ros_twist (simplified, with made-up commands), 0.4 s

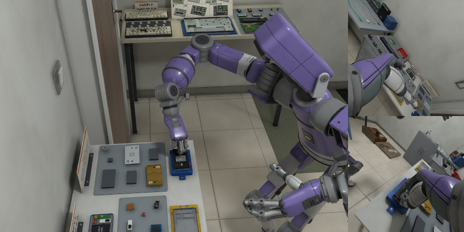R 474 -238 51, 0 0 -100, 23 97 0, 18, tips 15 29 125, 25 61 126, 6 62 125, -10 42 56. L 546 232 342, 18 -93 -31, -91 -28 31, 96, tips 15 12 123, 21 -106 124, 4 -106 125, -13 -107 122. Base. Camera 1032 613 1029, -41 -66 -63, -84 53 -1

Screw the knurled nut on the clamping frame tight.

right_twist: {linear: {x: -0.001, y: 0.000, z: 0.000}, angular: {x: 0.00, y: -0.01, z: 2.04}}
right_gripper: {position: 0.027}
right_thumb: {thumb_x: 0.001, thumb_y: -0.013, thumb_z: 0.001}
right_index: {index_x: -0.003, index_y: 0.016, index_z: 0.001}
right_middle: {middle_x: 0.000, middle_y: 0.014, middle_z: 0.001}
right_ring: {ring_x: 0.000, ring_y: -0.001, ring_z: 0.008}
left_twist: {linear: {x: 0.000, y: 0.000, z: 0.000}, angular: {x: 0.00, y: 0.00, z: 0.00}}
left_gripper: {position: 0.096}
left_thumb: {thumb_x: 0.000, thumb_y: 0.000, thumb_z: 0.000}
left_index: {index_x: 0.000, index_y: 0.000, index_z: 0.000}
left_middle: {middle_x: 0.000, middle_y: 0.000, middle_z: 0.000}
left_ring: {ring_x: 0.000, ring_y: 0.000, ring_z: 0.000}
cmd_vel: {linear: {x: 0.000, y: 0.000}, angular: {z: 0.000}}
